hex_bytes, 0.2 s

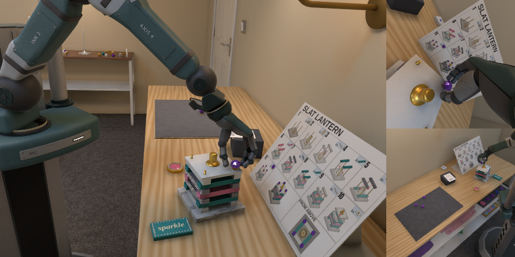R 131 394 712, -2 96 -28, 97 9 25, 34, tips 15 22 124, 21 72 125, 4 72 125. Base. Camera 545, 2 39 92, 100 -5 0

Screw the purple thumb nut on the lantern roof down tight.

8008068017265A85D2A43800800800800800800800800800800800800
